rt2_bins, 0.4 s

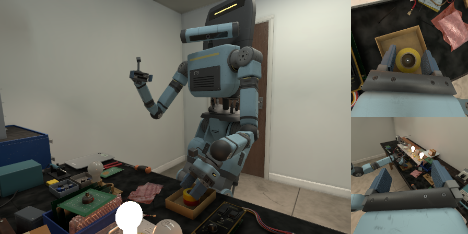R 547 -59 473, 25 97 -8, 95 -23 20, 94. L 645 479 50, 73 -13 -67, -17 -98 0, 59. Camera 1035 969 379, -56 -82 -13, -82 57 -3

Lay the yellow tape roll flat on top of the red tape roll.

0 128 128 128 128 128 128 0 128 128 131 128 128 128 69
